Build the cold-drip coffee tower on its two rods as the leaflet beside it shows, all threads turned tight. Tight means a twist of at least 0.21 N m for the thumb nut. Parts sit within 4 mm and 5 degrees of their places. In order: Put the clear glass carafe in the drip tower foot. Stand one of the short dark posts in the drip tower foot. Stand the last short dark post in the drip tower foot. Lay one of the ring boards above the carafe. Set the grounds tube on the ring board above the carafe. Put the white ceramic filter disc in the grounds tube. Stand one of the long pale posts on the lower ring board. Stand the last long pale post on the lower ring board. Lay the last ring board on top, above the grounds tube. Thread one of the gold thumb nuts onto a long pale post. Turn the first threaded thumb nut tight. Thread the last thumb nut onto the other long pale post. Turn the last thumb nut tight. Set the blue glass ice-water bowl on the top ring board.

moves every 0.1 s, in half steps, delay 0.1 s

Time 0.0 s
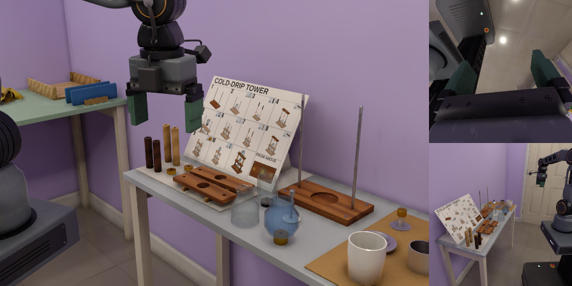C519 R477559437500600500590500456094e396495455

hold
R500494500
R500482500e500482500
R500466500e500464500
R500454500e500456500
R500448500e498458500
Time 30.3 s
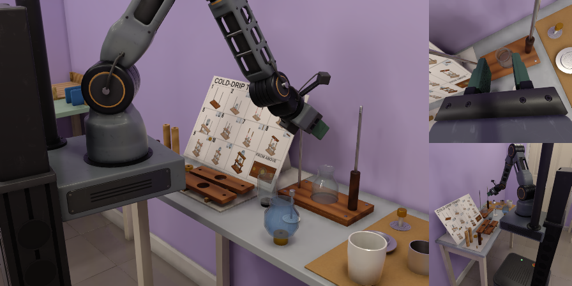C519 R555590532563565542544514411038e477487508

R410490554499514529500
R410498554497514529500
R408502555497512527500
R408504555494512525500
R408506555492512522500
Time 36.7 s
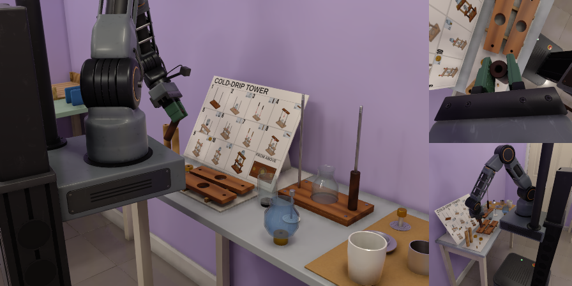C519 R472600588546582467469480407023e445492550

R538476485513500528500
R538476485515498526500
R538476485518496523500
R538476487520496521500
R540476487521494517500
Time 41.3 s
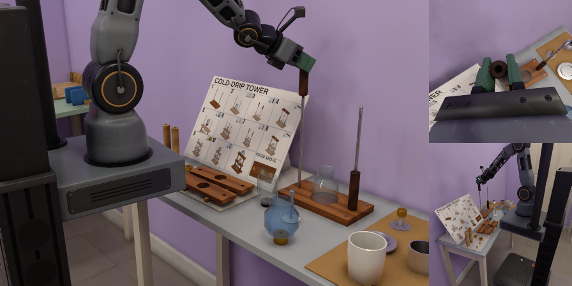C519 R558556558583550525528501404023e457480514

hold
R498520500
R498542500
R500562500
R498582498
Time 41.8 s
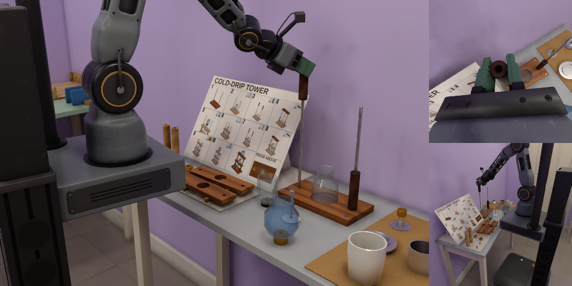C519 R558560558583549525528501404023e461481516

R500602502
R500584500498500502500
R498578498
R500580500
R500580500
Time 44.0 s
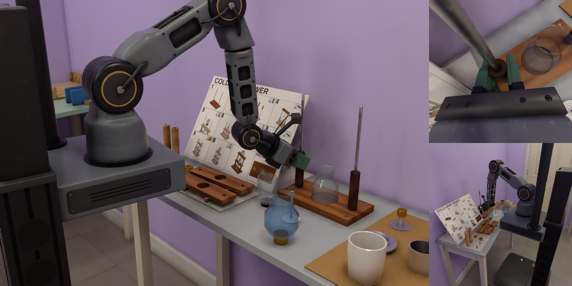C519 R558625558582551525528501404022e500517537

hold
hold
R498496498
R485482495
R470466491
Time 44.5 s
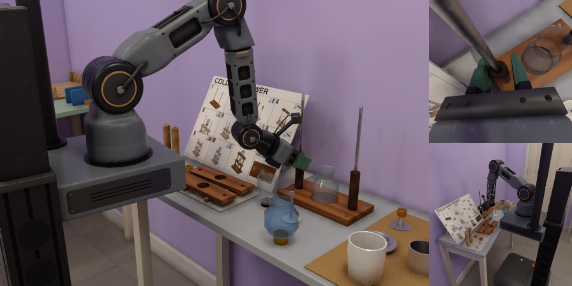C519 R557624558582551525528501404035e499515536

R451450488500504502500
R438446484501508506530
R439472486505514515500
R448504493508520523500
R453518496506524525500
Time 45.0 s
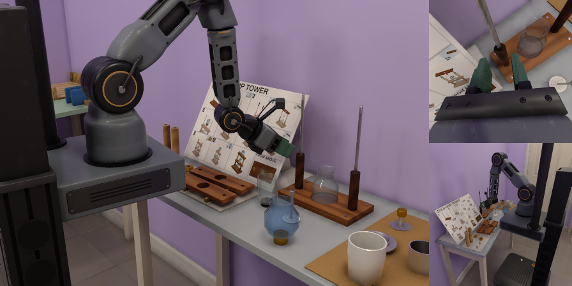C519 R543614554579558519520505402035e488502536

R453520496506526525500
R453522496507526527500
R453522496507524527500
R453520496506524525500
R453520498506524525500
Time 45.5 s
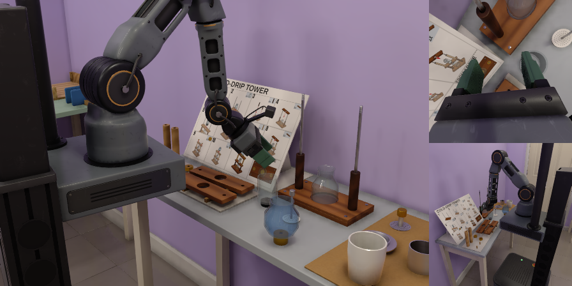C519 R530620553566575506494514401065e483500540

R453520498507526527500
R453520496507526527500
R453520496508524525500
R451520498508524525500
R451520498507526527500
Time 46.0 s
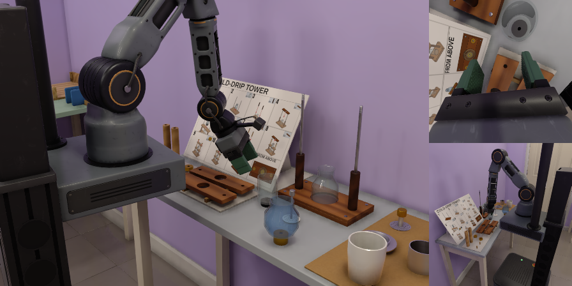C519 R516626552546589499466516407065e480499541

R451520498507526527500
R451518498507524527500
R451518496507524527500
R451518498508524525500
R455518498506524525500
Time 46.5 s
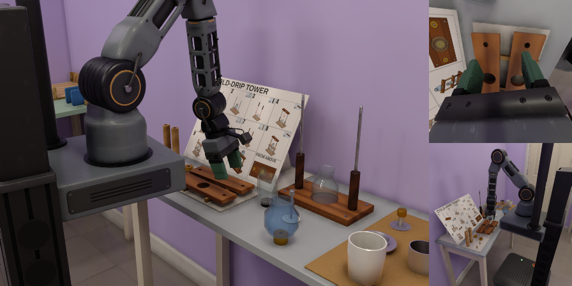C519 R502631552521598497442510419065e480499542

R465514498503518520500
R478508500504510511500
R479508498504508511500
R481508497502510510500
R484506501502510510500
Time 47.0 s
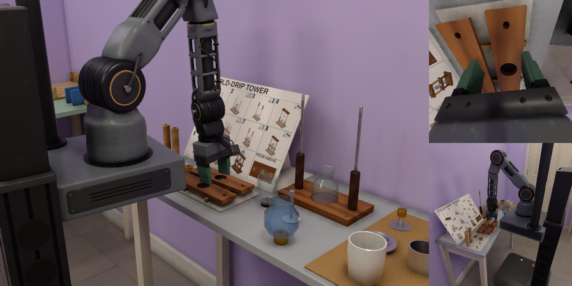C519 R494634552506600500430504428065e481501543

R484506501502508510500e503504504
R490506500501506506500
R487498496
R492492499
hold
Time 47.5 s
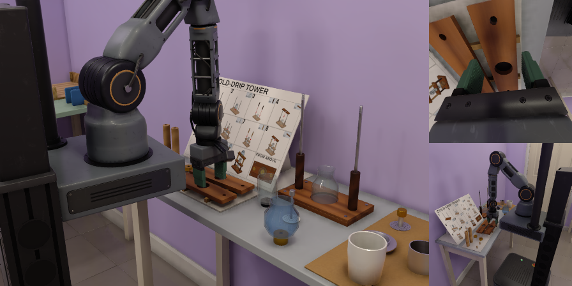C519 R491635552502600500426501433065e482502544

hold
hold
hold
R502520500
R502538502500500502500
R502540502500502502500
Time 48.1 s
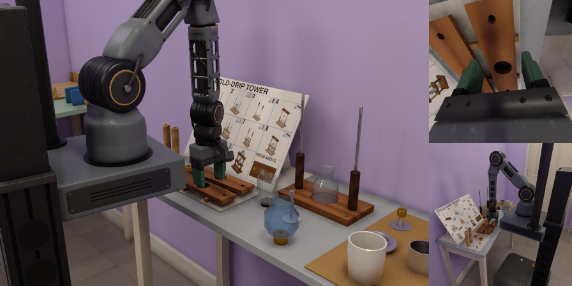C519 R491638552501600500426501432065e485506546

R500532500500500502500
R500518500
hold
hold
R500500500500500500460
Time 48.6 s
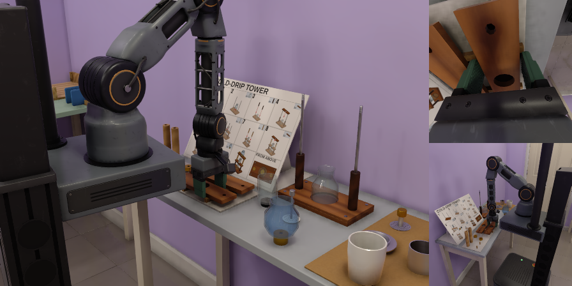C519 R492644552499600500426500432065e487510547

R500500500500500500460
R500500500500500500460
hold
R500500500500500500460
R500500500500500500490
R500500500500500500490
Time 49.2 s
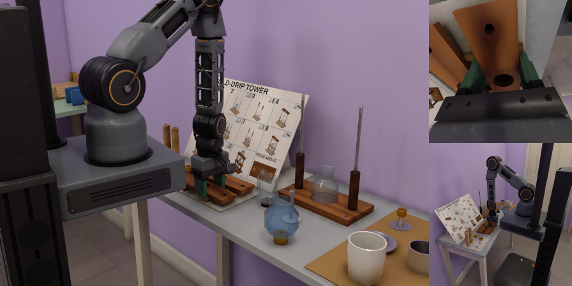C519 R492644552499600501426500432056e488510548

R500500500500500500490
hold
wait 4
R500478500500500498500
R502458500499502496500
R506460497503502495500
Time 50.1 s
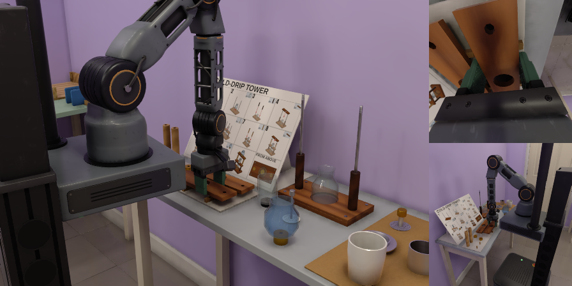C519 R492639552500600500426501433056e485505545

R510472498507502495500
R510476498508502497500
R510476500508502497500
R510476500508502497500
R514474500509502494500
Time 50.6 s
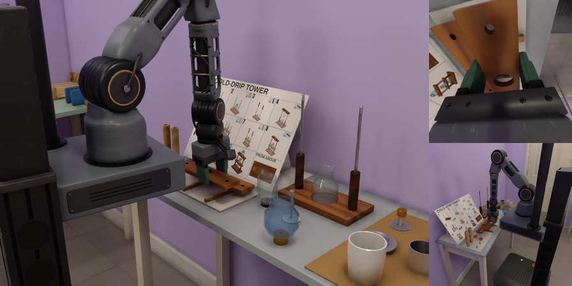C519 R495632552506600507425509434056e482499540

R528464497515508491500
R544452494522512488500
R554446495528514485500
R554444495528514487500
R554444495529512489500
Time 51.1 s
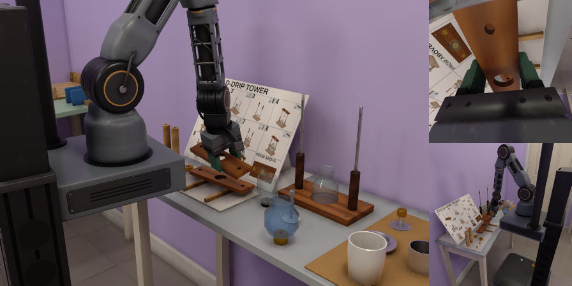C519 R506619551518595527421530447056e478490526

R552444495529510491500
R552444495529508493500
R552444497530504495500
R552444495528500497500
R550444493525498502500
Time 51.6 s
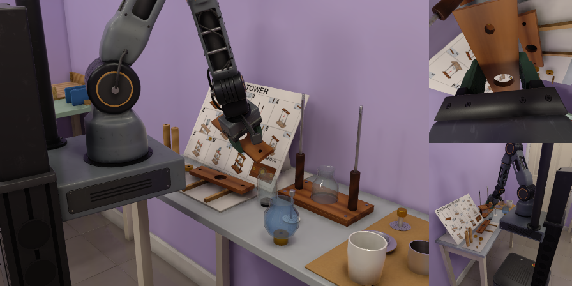C519 R521603549525583550420547462056e474485514

R548444494519494505500
R548446494515490505500
R545448492511486506500
R547446492505484507500
R547446490497480509500
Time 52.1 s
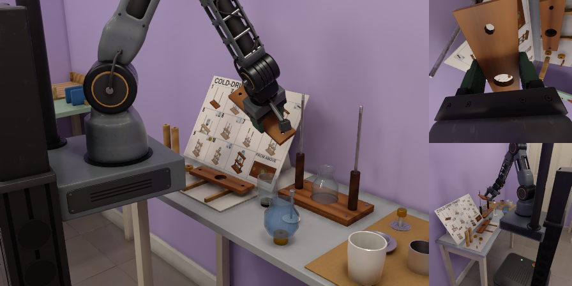C519 R535586547513577563422547458056e473485509

R545450490489480508500
R547452488483482507500
R548454485477482508500
R554458482471486507500
R558464482466490504500
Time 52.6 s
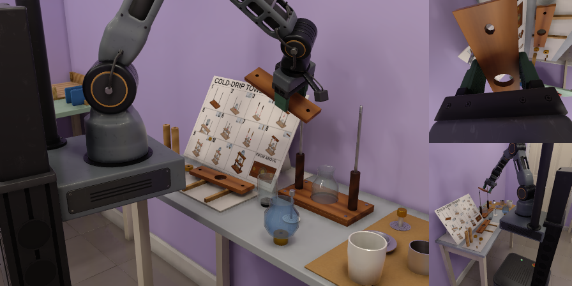C519 R547575543498588548427532440056e477487510

R562470481464494502500
R566476480464496502500
R570480480463500498500
R570486480463506496500
R566498480465508496500
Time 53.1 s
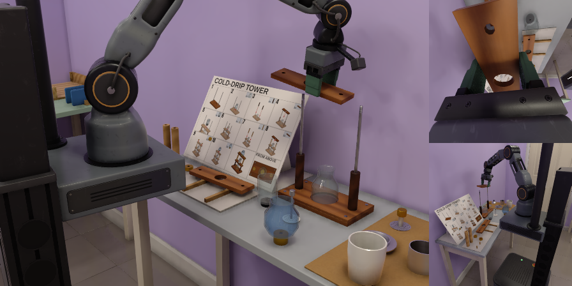C519 R565568537497599515427508432056e488494514

R558514484469508497500
R537524490482506499500
R514528498
R502518500
hold
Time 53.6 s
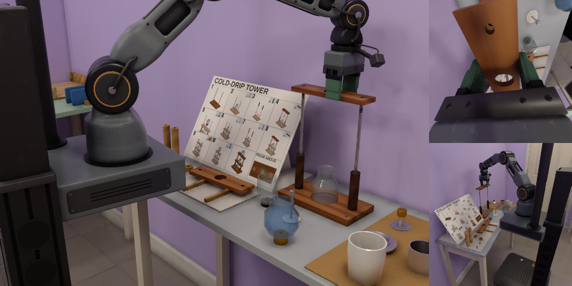C519 R574573535498600499424498435056e496502517

hold
hold
R498504500
R498510500
R500512500
R500510500
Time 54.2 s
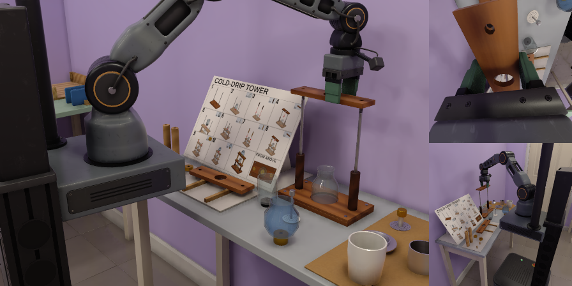C519 R574575535498600500425498434056e496502517

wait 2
R500500500
hold
R500502500
R500520500
R500540500
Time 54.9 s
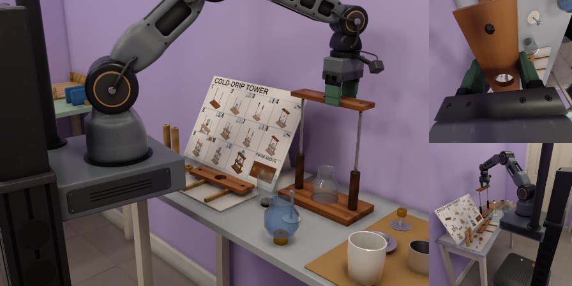C519 R574578535498600500425498434056e496502517

R500562500
R500574500
R500578500
R500580500
R500582500
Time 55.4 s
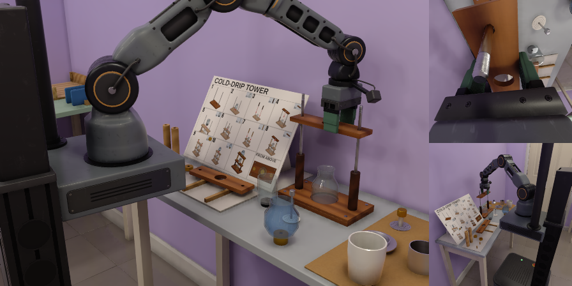C519 R574598535498600500425498434056e502509519

R500578500
R500570500
R500560500
R500544500
R500528500
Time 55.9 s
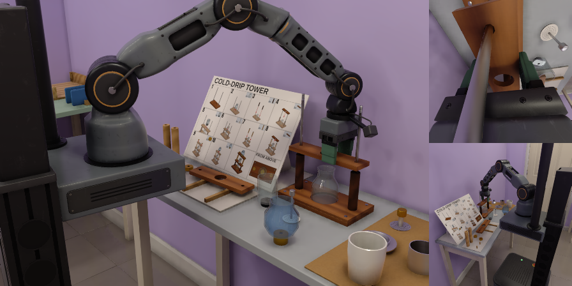C519 R574616535498600500425498434056e507518520

R500512500
hold
hold
R498502500500500500511
hold
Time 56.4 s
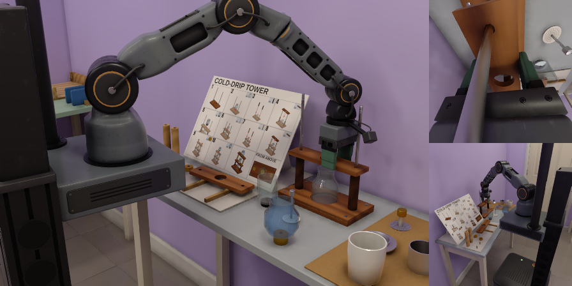C519 R574618535498600500425499434056e508519520

hold
hold
hold
hold
R502496500
R502478500
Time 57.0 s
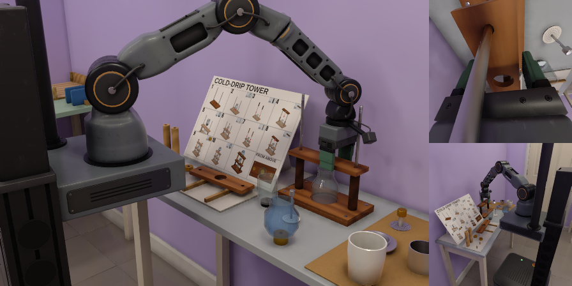C519 R574618535498600500425499434067e508519520

R500456500
R498432500
R500414498
R495406495
R483410487
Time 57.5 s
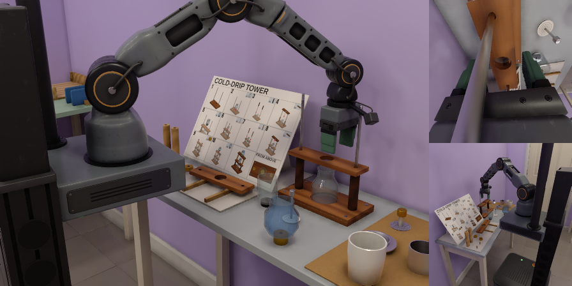C519 R574601535499600500425499434067e502509518

R460438466
R438466448500496500505
R434494457500486500500
R442514480500474500500
R456528502500468500500
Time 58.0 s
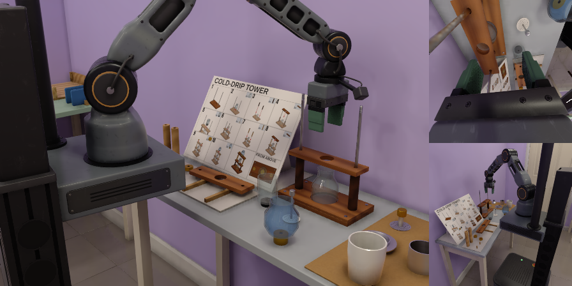C519 R560590525499600500430500429069e489495513

R464532512500466500500
R469532518500464500500
R471532517500466500500
R469534518500466500500
R469534518500466500500
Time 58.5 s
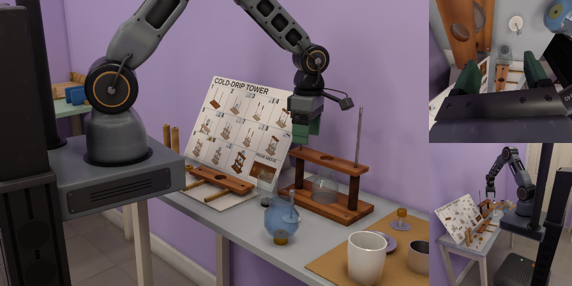C519 R551599529499600500457500410072e488495516

R471534517500464500500
R471532517500466500500
R471532517500466500500
R469534518500464500500
R468534516500466500500
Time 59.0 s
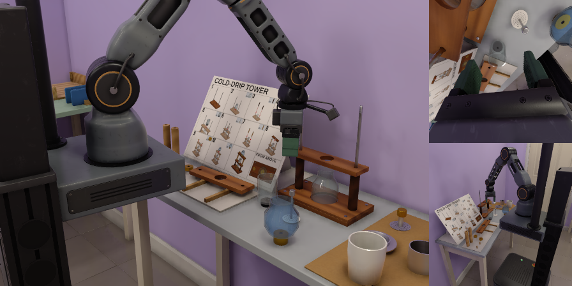C519 R542608534500600500490499401072e489496519

R471534517500466500500
R471532517502466500500
R469532518502466500500
R472530515500468500500
R478526512500472500500
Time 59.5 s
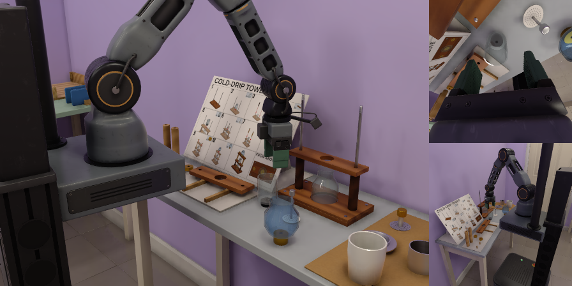C519 R534618539500600500523500403072e490498523

R483518509500480500500
R489510506500488500500
R494506503500494500500
hold
hold
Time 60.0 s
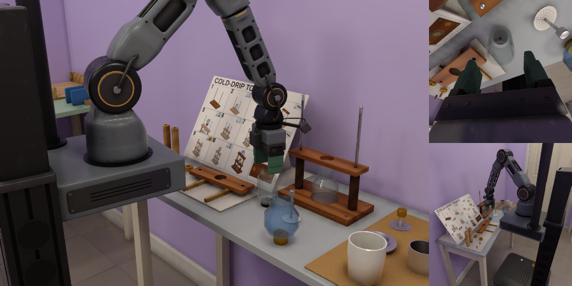C519 R530622540500600500537500407072e490499525

hold
R500518500
R500538500
R500548500
R500550500
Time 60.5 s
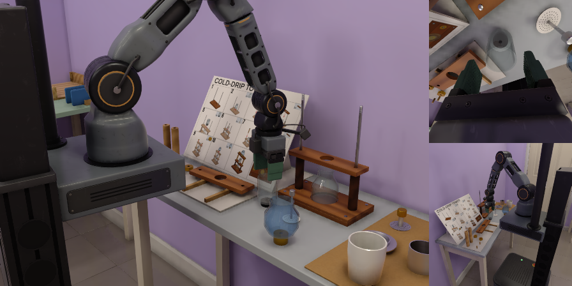C519 R530628540500600500536500407072e495503526

R500542500
R500530500
R500516500
hold
hold
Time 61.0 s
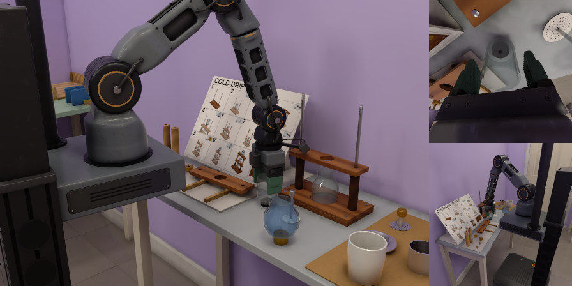C519 R530636540500600500536500407072e499509528

R500498500500500500460
R500498500500500500460
R500500500500500500460
hold
hold
R500500500500500500460
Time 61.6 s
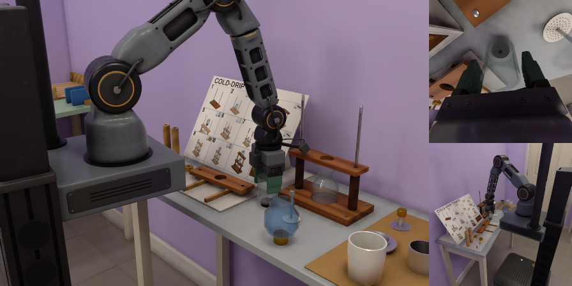C519 R530636541500600500536500407057e498509528

R500500500500500500460
R500500500500500500490
R500500500500500500490
R500500500500500500490
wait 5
R500480500
R502458500
R511436496500496500500
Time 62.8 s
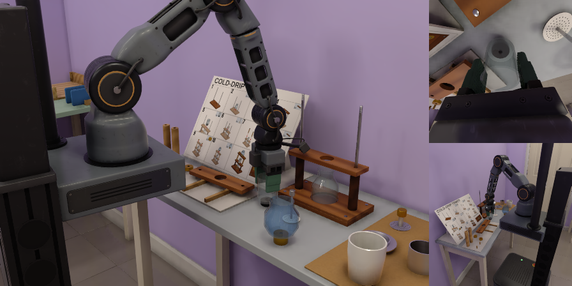C519 R531633541500600500536500407053e496505527

R523424492500492500500
R536420488500488500500
R548418484500484500500
R554418482500480500500
R554422482500480500500
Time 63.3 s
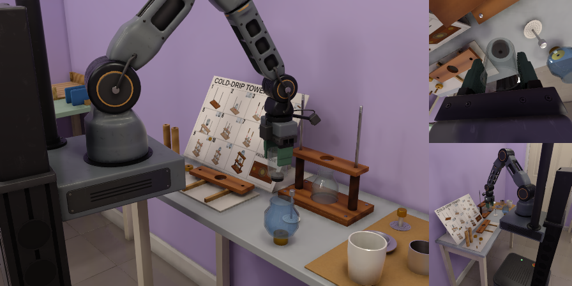C519 R540611537500600500547500412053e488495520

R563428489500482500500
R573438497500482500500
R581458512500482500500
R585478522500484500500
R573502522500488500500
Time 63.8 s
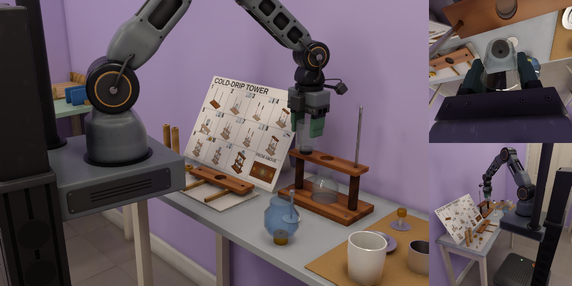C519 R559595537500600500562500421053e493500519

R554520519500492498500
R530528511500496498500
R511528504
R502516500
R500504500
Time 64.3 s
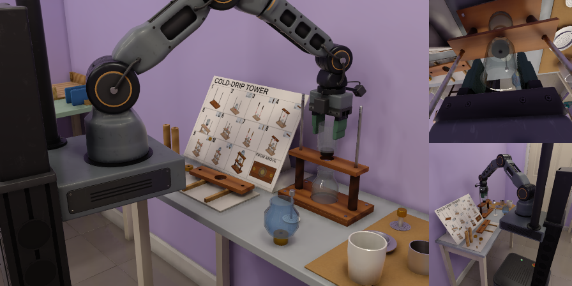C519 R569600540500600500566500425053e499507521

hold
hold
R500504500
R500510500
R500512500
R498512500
